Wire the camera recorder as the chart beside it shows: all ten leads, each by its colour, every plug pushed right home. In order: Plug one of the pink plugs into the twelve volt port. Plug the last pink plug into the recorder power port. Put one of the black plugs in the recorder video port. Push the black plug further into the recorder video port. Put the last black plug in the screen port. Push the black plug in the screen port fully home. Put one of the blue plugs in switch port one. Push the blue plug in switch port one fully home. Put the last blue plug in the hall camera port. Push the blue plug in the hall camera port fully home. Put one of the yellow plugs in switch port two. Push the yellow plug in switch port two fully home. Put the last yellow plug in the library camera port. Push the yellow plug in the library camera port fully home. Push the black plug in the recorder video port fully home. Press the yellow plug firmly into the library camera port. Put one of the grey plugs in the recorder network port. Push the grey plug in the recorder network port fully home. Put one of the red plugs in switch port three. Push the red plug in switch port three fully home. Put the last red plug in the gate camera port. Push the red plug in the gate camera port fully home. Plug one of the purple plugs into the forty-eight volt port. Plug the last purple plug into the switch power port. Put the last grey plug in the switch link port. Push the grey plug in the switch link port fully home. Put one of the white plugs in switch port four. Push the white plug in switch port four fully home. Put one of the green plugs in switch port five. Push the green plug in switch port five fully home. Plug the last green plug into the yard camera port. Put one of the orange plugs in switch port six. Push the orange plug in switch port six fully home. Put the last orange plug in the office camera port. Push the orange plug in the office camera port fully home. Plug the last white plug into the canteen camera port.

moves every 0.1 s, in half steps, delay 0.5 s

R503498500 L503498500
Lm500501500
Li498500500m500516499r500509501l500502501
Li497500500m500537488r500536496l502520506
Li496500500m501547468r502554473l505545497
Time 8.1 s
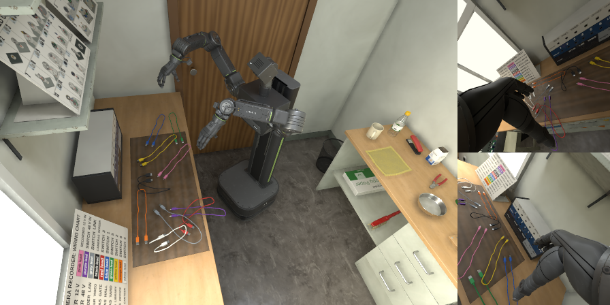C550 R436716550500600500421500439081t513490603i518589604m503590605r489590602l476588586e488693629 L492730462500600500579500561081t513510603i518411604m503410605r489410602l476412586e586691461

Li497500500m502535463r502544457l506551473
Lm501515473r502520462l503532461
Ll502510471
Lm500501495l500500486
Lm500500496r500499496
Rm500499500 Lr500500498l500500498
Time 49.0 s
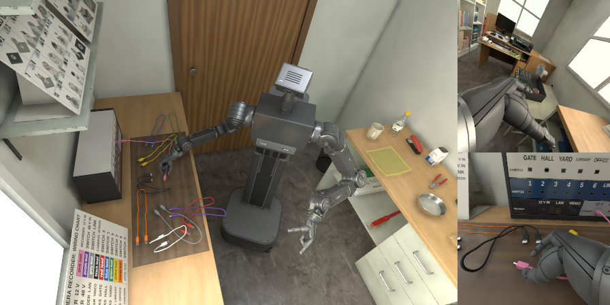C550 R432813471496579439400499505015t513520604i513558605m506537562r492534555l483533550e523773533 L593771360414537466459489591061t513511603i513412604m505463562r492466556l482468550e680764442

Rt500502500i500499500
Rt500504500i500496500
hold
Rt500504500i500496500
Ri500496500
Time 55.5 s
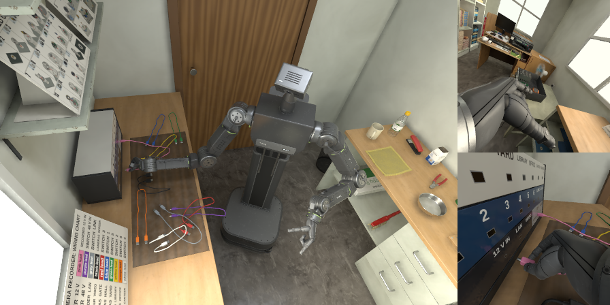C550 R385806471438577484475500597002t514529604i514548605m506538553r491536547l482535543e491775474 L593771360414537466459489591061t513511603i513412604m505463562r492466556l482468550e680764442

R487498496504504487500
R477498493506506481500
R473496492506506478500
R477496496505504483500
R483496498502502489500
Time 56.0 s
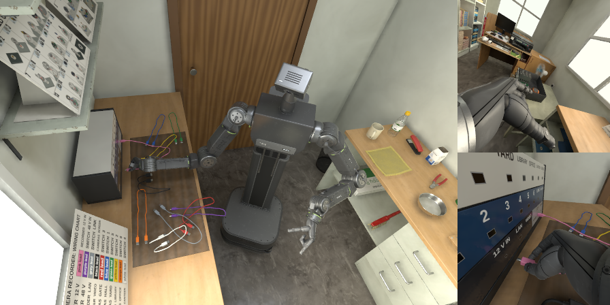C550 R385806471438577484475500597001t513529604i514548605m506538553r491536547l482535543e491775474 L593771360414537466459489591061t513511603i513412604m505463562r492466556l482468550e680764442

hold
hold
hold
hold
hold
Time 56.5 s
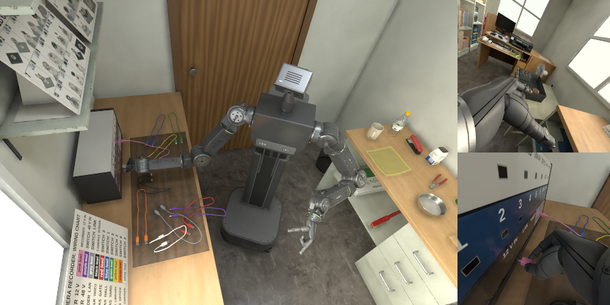C550 R380806469447584489478499598001t513529604i514548605m506538553r491536547l482535543e483769471 L593771360414537466459489591061t513511603i513412604m505463562r492466556l482468550e680764442

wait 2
R497496500500502500500
R496496499
R491496498
R493498499
R491496498
R493498499
R493498499
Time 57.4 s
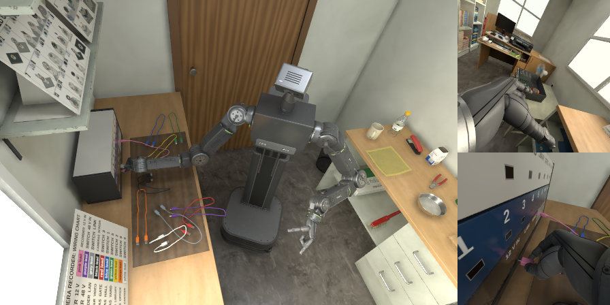C550 R380806469448585489478500598001t513529604i514548605m506538553r491536547l482535543e481767470 L593771360414537466459489591061t513511603i513412604m505463562r492466556l482468550e680764442

R494498497
hold
hold
hold
hold
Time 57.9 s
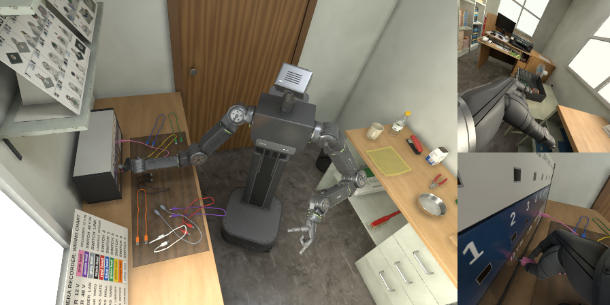C550 R378806469448585489479500598001t513530604i514548605m506538553r491536547l482535543e478765470 L593771360414537466459489591061t513511603i513412604m505463562r492466556l482468550e680764442

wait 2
R499502499
R496504499
R493504496
R491502498
Rt504517493
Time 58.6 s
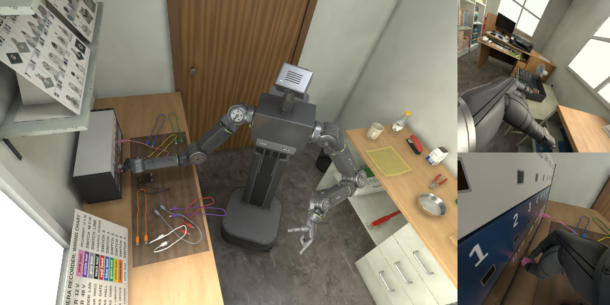C550 R377806468448585489479500598001t512530604i514549605m506538553r491536547l482535543e478764470 L593771360414537466459489591061t513511603i513412604m505463562r492466556l482468550e680764442

hold
hold
hold
R494500497t505522490i505476488
R491500495t505523490i505475488
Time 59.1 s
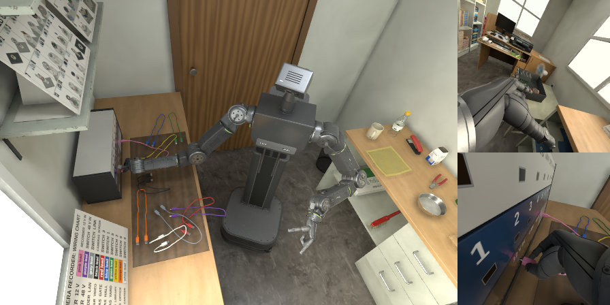C550 R377806468448585490479499598001t512531604i513549605m506538553r491536547l482535543e477763469 L593771360414537466459489591061t513511603i513412604m505463562r492466556l482468550e680764442

R490502493t505523489
R490502491i505475487
R488504492
R487504494
R486504495
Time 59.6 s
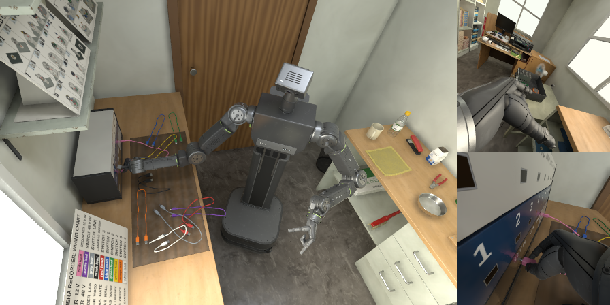C550 R377806468448585490479499598000t512531604i513549605m506538553r491536547l482535543e477763469 L593771360414537466459489591061t513511603i513412604m505463562r492466556l482468550e680764442

R486504495t507520491
hold
hold
hold
hold
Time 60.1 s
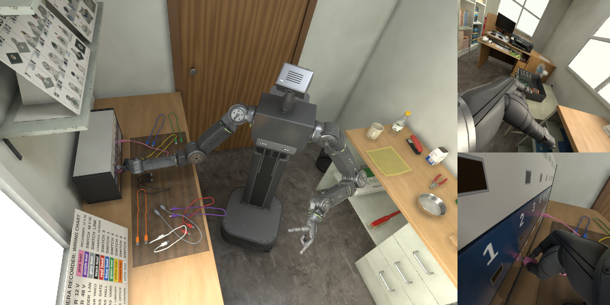C550 R376806467448585490480499598000t510532603i513551606m506538553r491536547l482535543e475761469 L594771360414537466459489591061t513511603i513412604m505463562r492466556l482468550e680764442

R500500500
R506498503
hold
R501498501t506516494i504479492
Rt501506498i501493498
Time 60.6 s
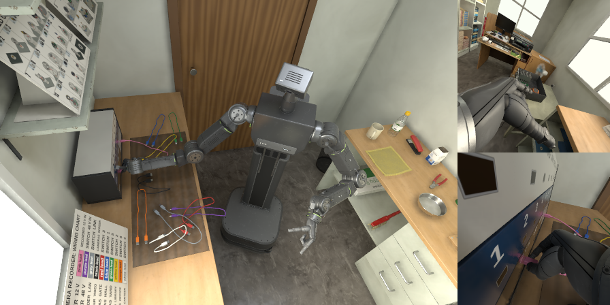C550 R375806467448585490480499598000t510532603i513551606m506538553r491536547l482535543e474760469 L593771360414537466459489591061t513511603i513412604m505463562r492466556l482468550e680764442

Rt499500500i500501500
Rt499499500i500501500
Rt500498500i500501500
Rt500498500i500501500
Rt501495500i500504499m500500501r500499501l500500501
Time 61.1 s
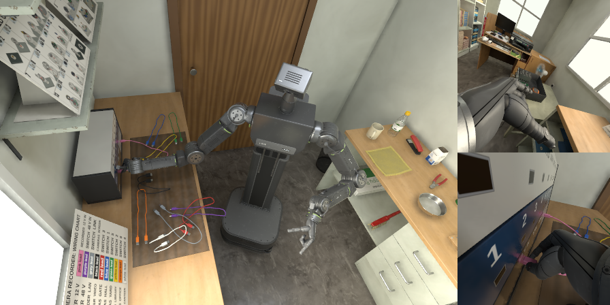C550 R375806467448585489479499598000t512532603i513551606m506538553r491536547l482535543e476762469 L593771360414537466459489591061t513511603i513412604m505463562r492466556l482468550e680764442

Rt501494501m500501503
Rt502495501m500499504r500500504l500498504
Ri500501500m500498506r500499503l501497504
Rt501498500i500499500r500499506l501499504
R506492503m499501503l501500503
R510486504t500499500m499500502r500500504
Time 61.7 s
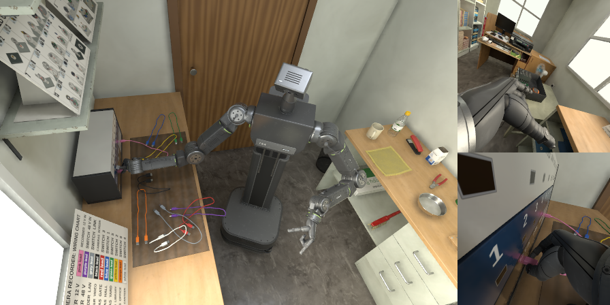C550 R375806467448585489479500598006t511528603i513554606m506538553r491536547l482535543e476762469 L593771360414537466459489591061t513511603i513412604m505463562r492466556l482468550e680764442

R520472505m500500502
R530458506r500500501l500500501
R544442510e547534483
R556430513m500500501e559532464
R563426517e564524447
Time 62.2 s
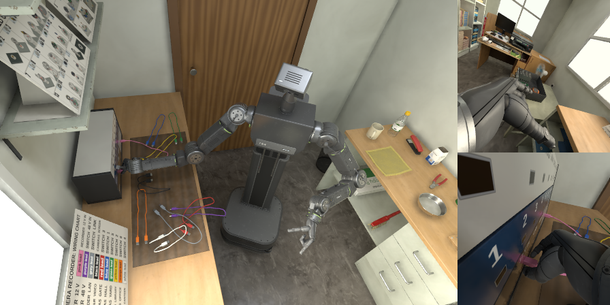C550 R375805467448585489479500598012t512523604i513556605m505537560r492534554l482533549e476762469 L593771360414537466459489591061t513511603i513412604m505463562r492466556l482468550e680764442

R565430518e561514439
R555442517e548504444
R542458513e533500457
R525474509
hold
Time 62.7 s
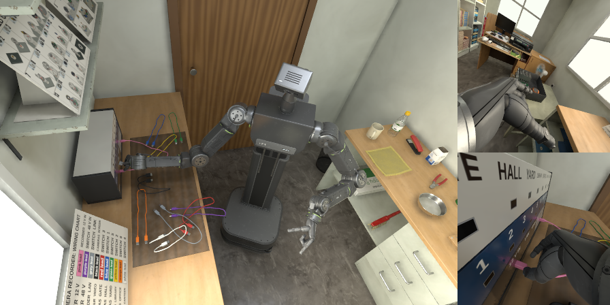C550 R381797468448585489479500598011t512523604i513556605m506537562r492534555l482533550e483767467 L593771360414537466459489591061t513511603i513412604m505463562r492466556l482468550e680764442

hold
hold
hold
hold
hold
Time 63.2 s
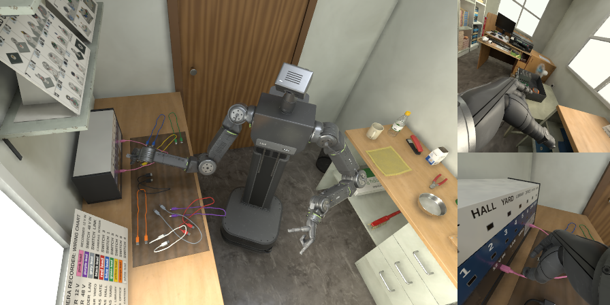C550 R391786471448585489479500598011t512523604i513556605m505536562r492534555l482533550e492769458 L593771360414537466459489591061t513511603i513412604m505463562r492466556l482468550e680764442

R507498498500496500500t500504500i500496500e510502492
R515500492500488503500e523506486
R533500481500472503500t500504500i500496500e550516480
R551500470500456506500t500504500i500496500
R569502462500440508500i500496500
R578502455499430510500t500504500i500495500e599558549
R585504450498424511500t500504500i500495500e597558569
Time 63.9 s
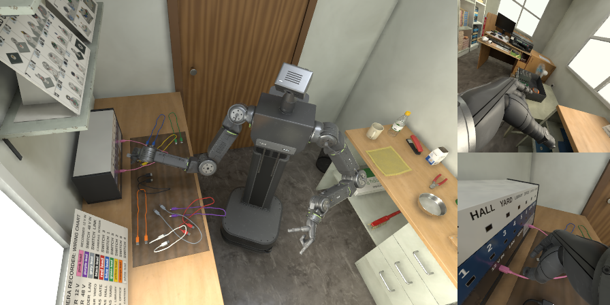C550 R392786471448585489478500598009t512524604i513554605m505536562r492534555l482533550e494769456 L593771360414537466459489591061t513511603i513412604m505463562r492466556l482468550e680764442

R587502449496420510500t500504500i501495500e586558599
R585504447493420510500t500504500i501495500e569552629
R586504446492418509500t500504500e557542640
R586506446490418508500t500504500e544528639
R586504446490418508500t501504499i501494498e526514653
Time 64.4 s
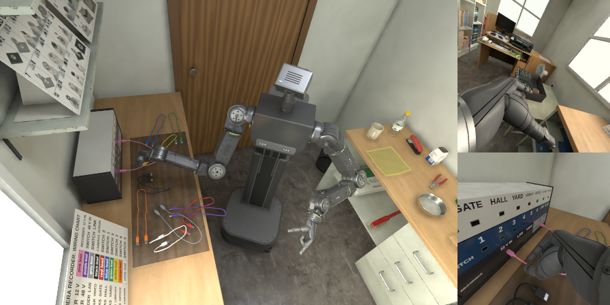C550 R401786464451583474451498587001t512529604i513549605m505537562r492534555l482533550e507776457 L593771360414537466459489591061t513511603i513412604m505463562r492466556l482468550e680764442

R585504445489418506500t501513495i502485494m500500498r500500498l500500499e501498678
R585504445490418505500t501505498i501493498m500500497l501500498e474478697
R585508445490416502500r500500497e449456697
R584510446489416501500t501504499i498495498m500500497l500500498e438444668
R577510451492416500500i500495498r500500498l500500498e431438634
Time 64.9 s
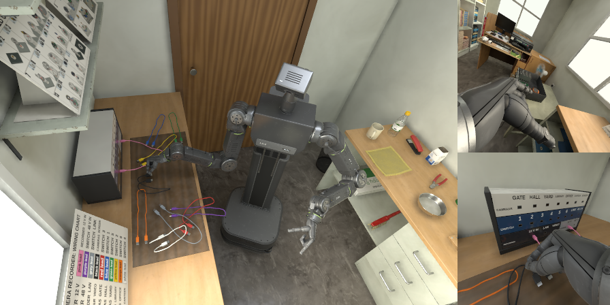C550 R418787452466579449413495549000t512534605i514544606m505537562r492534555l482533550e521785480 L593771360414537466459489591061t513511603i513412604m505463562r492466556l482468550e680764442

R565506461496420502500t501504498m500500498r500501498e420434603
R530504487508424512500l500501499e404424589
R496502513518430522500i501496498e395416578
R464502537527436533500e394408564
R446500551532440539500i500496499e406414547
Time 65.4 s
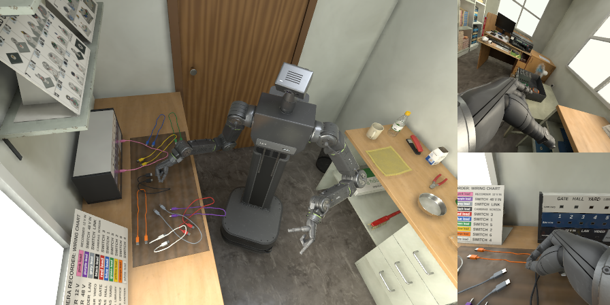C550 R438788439500574433401491490000t512534605i514542605m505537559r492534552l482533547e515779519 L593771360414537466459489591061t513511603i513412604m505463562r492466556l482468550e680764442

R439500558533442544500t500504499e424428528
R438500560532442545500e436440518
R438500560531442547500
R439500561529442548500
R441500560531442549500
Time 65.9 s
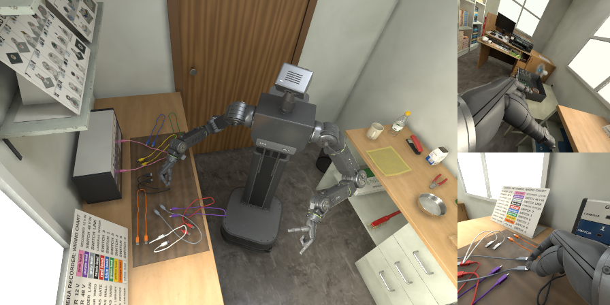C550 R442789438521580444416485447000t512534604i515542605m505537557r492535551l482534546e500767532 L593771360414537466459489591061t513511603i513412604m505463562r492466556l482468550e680764442

R439500561530442551500i501497499
R442500561530442551500
R442502561528442550500t501504499
R446502559527444548500
R449504556524448545500t501504498
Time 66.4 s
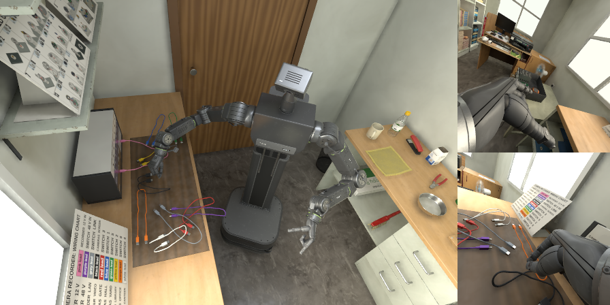C550 R428790452509596473455479413000t512533604i514542605m505537557r492535551l482534546e485753537 L593771360414537466459489591061t513511603i513412604m505463562r492466556l482468550e680764442

R457512548519458539500i500498499
R465522539514466532500
R477536525511478521500
R485546516506486514500
R492546506
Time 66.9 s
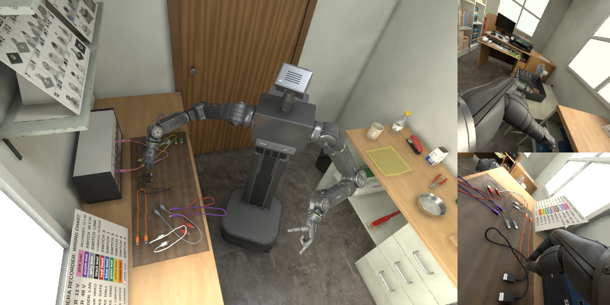C550 R416791464483598490498489401000t512533604i515541605m505537557r492535551l482534546e480748536 L593771360414537466459489591061t513511603i513412604m505463562r492466556l482468550e680764442

R497540503
R499526501t501504499
Ri501500500
hold
hold
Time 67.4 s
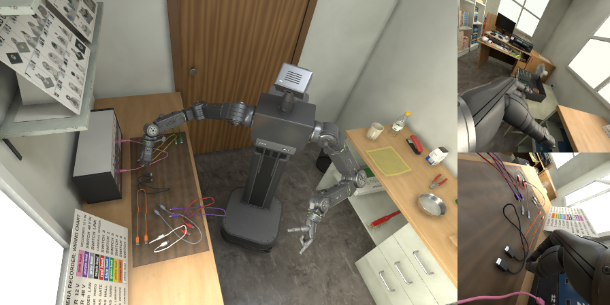C550 R409796470468594493518499402000t512532604i515540605m505537557r492535551l482534546e479748535 L593771360414537466459489591061t513511603i513412604m505463562r492466556l482468550e680764442

hold
Rt500504498
hold
hold
hold
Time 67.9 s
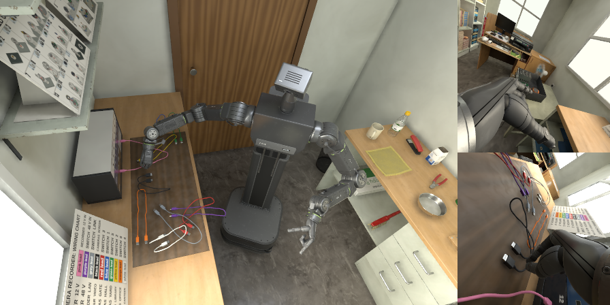C550 R408801471466594493519500402000t512532604i516540605m505537557r492535551l482534546e479750533 L593771360414537466459489591061t513511603i513412604m505463562r492466556l482468550e680764442

R501502499500494500500
R503506497500490500500
R503516494501480499500
R501524493501474499500
R500532492501468499500
R498536490503468500500
R498534490503474500500
R498532493501482499500i500500499
R497524494
R499520499500496500500
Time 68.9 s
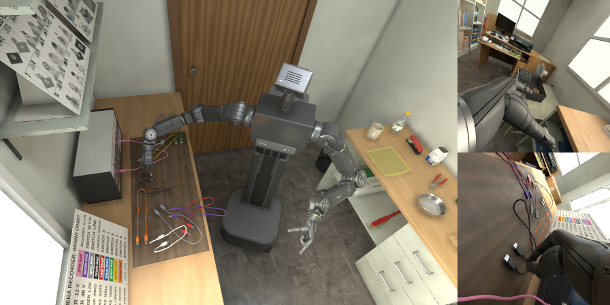C550 R408804470468594490530500404000t512532603i516540605m505537557r492535551l482534546e476751530 L593771360414537466459489591061t513511603i513412604m505463562r492466556l482468550e680764442

Rt500498500i499506501m500500501r500499501l500500501
Rt500488501i498517502m500500503r500499503
R501500501t500482501i498524502m500500505r500499503l500500501
Ri498520500r500499503l500500501
Rt501492500i499511499r500500502l500500501
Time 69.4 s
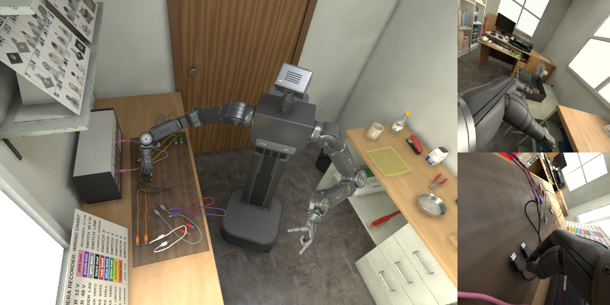C550 R408811468471595487543501410000t512532603i516540605m505537557r492535551l482534546e473752523 L593771360414537466459489591061t513511603i513412604m505463562r492466556l482468550e680764442

Ri499503499r500500502l501499503
Rt501500500i499500499
Rt500501500
R501502501i500499500
R501508501t500501500
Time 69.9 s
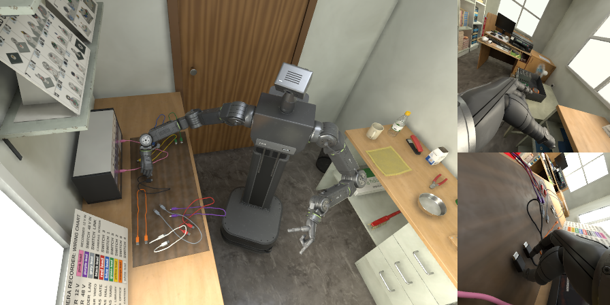C550 R407812468470595487544501410022t511515604i514563607m505537562r492533554l482534547e473752523 L593771360414537466459489591061t513511603i513412604m505463562r492466556l482468550e680764442

R500516500i500499500
R500522500t500501500
R500522500
R501518501
Rt500502500i500498500
R499518501t500504500i500496500
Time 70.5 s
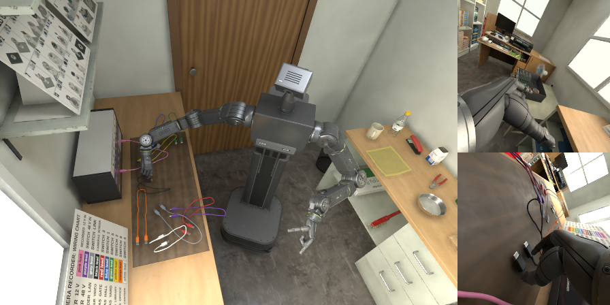C550 R407813468470595487544501410022t512515604i513563606m505537562r492534556l482533550e473752522 L593771360414537466459489591061t513511603i513412604m505463562r492466556l482468550e680764442

Rt500504500
Rt500504500i501496501
Rt500504500
Rt500504500
Rt500504500i501495500
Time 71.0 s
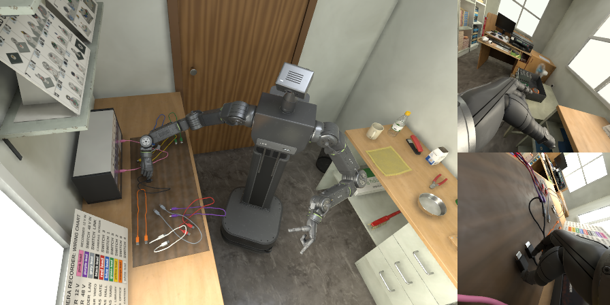C550 R407815467470594485544500410020t512517604i512561605m506537562r492534556l482533550e473753520 L594771360414537466459489591061t513511603i513412604m505463562r492466556l482468550e680764442

Rt500504500i501494500
Rt500504500
Rt500504500i501494500
Rt500504500i501493500
Rt500504500
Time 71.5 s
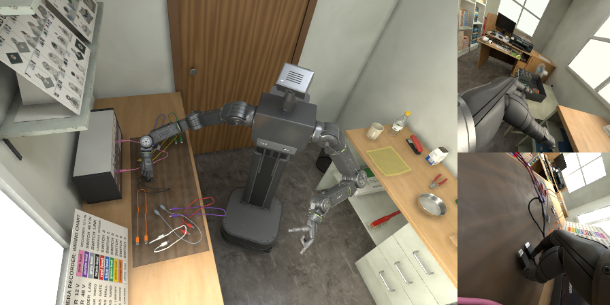C550 R408814467470594485544499410014t513522604i512560605m506537562r492534556l482533550e473754520 L594771360413537466459489591061t513511603i513412604m505463562r492466556l482468550e680764442

Rt500504500i501492499
Rt500504500i501490499
Rt500505500
Rt500505500
Rt500500499i502489499
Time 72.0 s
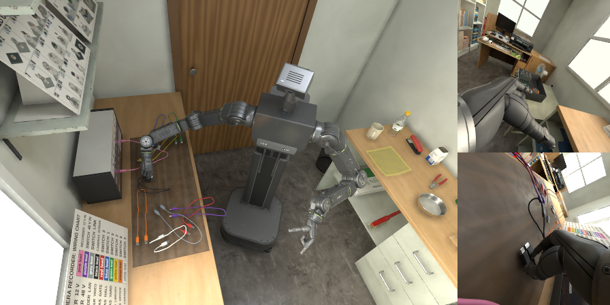C550 R408814467470594485544499410008t513527604i512558606m506537562r492534556l482533550e473754520 L594771360413537466459488591061t513511603i513412604m505463562r492466556l482468550e680764442

Ri502488499
Rt500499499i502487498
Rt500501500
Rt501506499i503486496m500500499r500500499l500500499
Rt501509498i503484495m500500497r500500497l500500498
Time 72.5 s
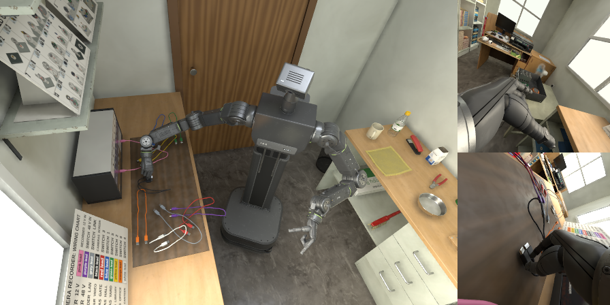C550 R408814467470594485544499410002t512532605i512557607m506537562r492534556l482533550e473753520 L594771360413537466459488591061t513511603i513412604m505463562r492466556l482468550e680764442

Rt501508497i502486495l500500498
Ri502488496m500500497l500500498
Rm500500497r500500498l500500498
Rt501506498m500500498
Rt501501500i501493498m500499500l501500500
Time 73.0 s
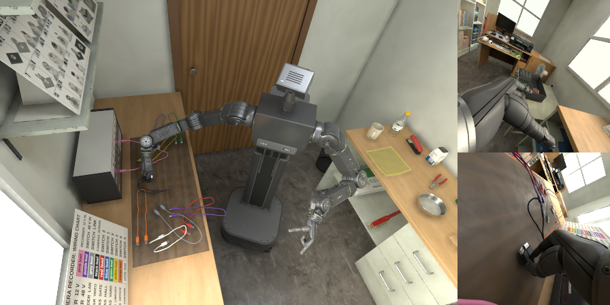C550 R408814467470594485544499410000t512532605i513550607m506537562r492534555l482533549e473754520 L594771360413537466459488591061t513511603i513412604m505463562r492466556l482468550e680764442

Rt501491501i500503499m500499503r500500502l500500501
Rt501485501i500510499r500500502l500499502
Rt500485501i500510499m500500503l500499502
Rt500491500i500508499r500500502
Rl500500501
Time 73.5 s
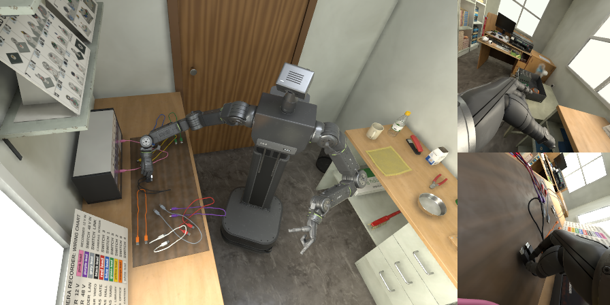C550 R408814467470594485544500410000t512533604i513551607m506537557r492533552l482533546e473753520 L594771360413537466459488591061t513511603i513412604m505463562r492466556l482468550e680764442

Rt500498500m500501501
Ri500501500
R501492501i500499500l500501501
R501484501i500498500
R503468503e497482519
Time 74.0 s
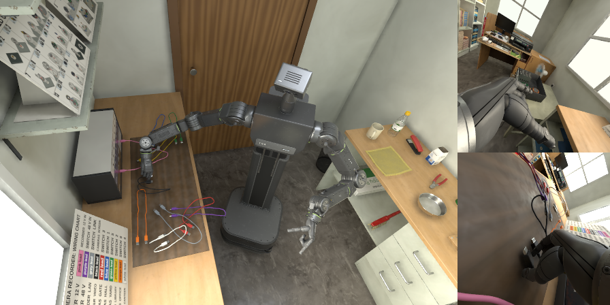C550 R407817468470595486544501410019t512518605i513562605m506536561r492533554l482532549e473754520 L593771360414537466459489591061t513511603i513412604m505463562r492466556l482468550e680764442

R506454503
R507438504
R507430504
R507434504
R506446503
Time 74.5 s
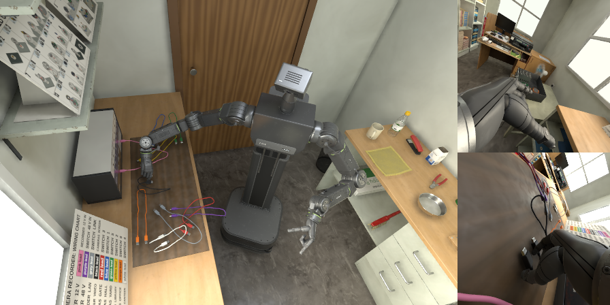C550 R407816467470594487544501410021t512516605i512563605m506537562r492533555l482533550e472753521 L593771360414537466459489591061t513511603i513412604m505463562r492466556l482468550e680764442

R504466501
hold
hold
hold
hold
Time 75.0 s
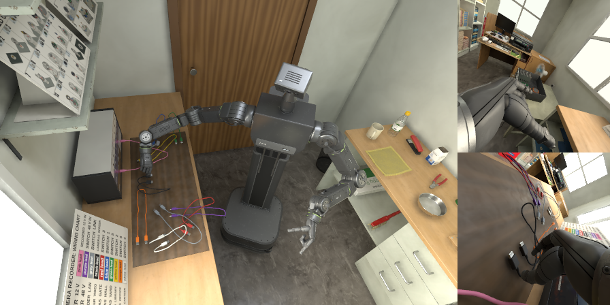C550 R408805468470594487543501410021t512516605i512562605m506537562r492533555l482533550e473749526 L593771360414537466459489591061t513511603i513412604m505463562r492466556l482468550e680764442

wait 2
R504508501t500503499
R506520500499498501500t501507499i501495500m500500499r500501499l500500499
R507538498497496503500t500502500i500499500m499500500r500501500l500499500
R507550495496496504500t500502500i500498500
R505556494496496504500t500498500i500501500m500500501r500500501
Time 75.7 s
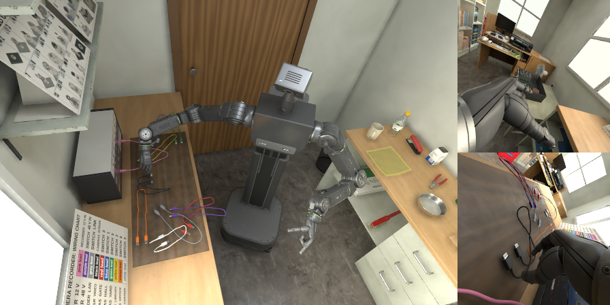C550 R408801468470595487544501410021t512516605i512562605m506537562r492533555l482533550e473747528 L593771360414537466459489591061t513511603i513412604m505463562r492466556l482468550e680764442

R505556494
R501548496499498504500
R500540497500498503500
R499528499
R500520500
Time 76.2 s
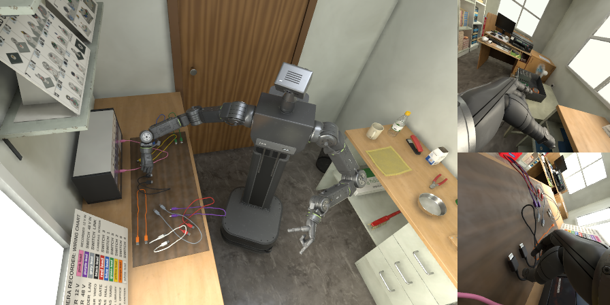C550 R409808467469594484545500411016t513520604i513560605m505537562r492534555l482532550e474751525 L593771360414537466459489591061t513511603i513412604m505463562r492466556l482468550e680764442

hold
hold
hold
hold
hold
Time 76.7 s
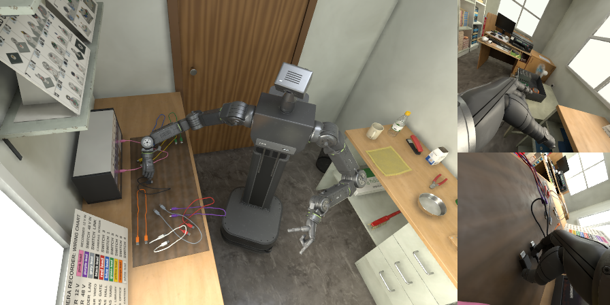C550 R408816466468593484546500411018t513519604i513561605m505537563r492534555l482532550e474754522 L593771360414537466459489591061t513511603i513412604m505463562r492466556l482468550e680764442

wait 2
R503498500500506500500i499499500
R501498499500512500500
R503498497500522500500e511500518
R504498496500532500500
R505498494500538500500
R505498494500540500500
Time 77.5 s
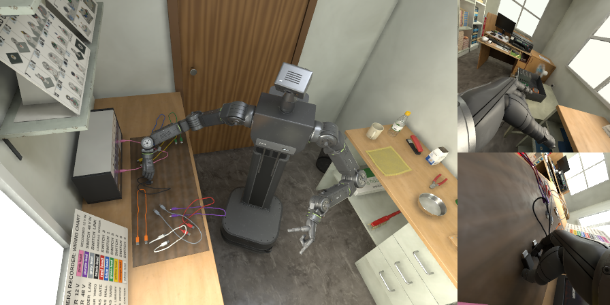C550 R408817466468593484546501411018t513519604i513560605m505537563r492534555l482532550e474755521 L593771360414537466459489591061t513511603i513412604m505463562r492466556l482468550e680764442

R504498496499534501500
R504498496499526501500
R503498497499516501500
hold
hold
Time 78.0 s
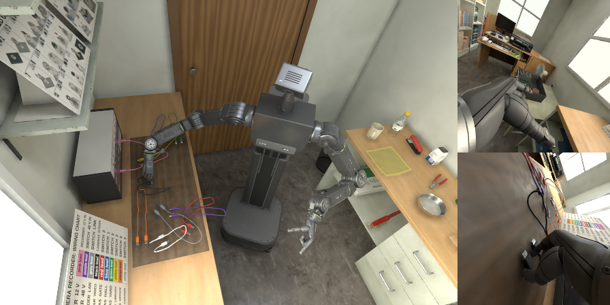C550 R409817466466593490529501404017t513519604i512560605m505537563r492534555l482532550e476755524 L593771360414537466459489591061t513511603i513412604m505463562r492466556l482468550e680764442

Rt500502500i500498500
Rt500504500i501496500
hold
Rt500504500i500496500
Rt500503500i500496500
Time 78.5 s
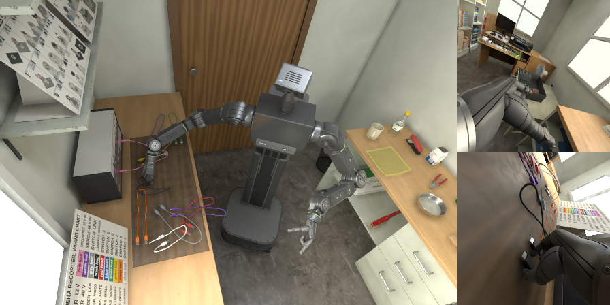C550 R409817465464593495515501401017t513519604i512560605m505537563r492534555l482532550e479755527 L593771360414537466459489591061t513511603i513412604m505463562r492466556l482468550e680764442

Rt500503500i500496500
Rt500499500i500495500
Rt500503499i500497499m500500499
Rt500508498i501493498m500500498r500500498l501501498
Rt501513497i502490497m500500497
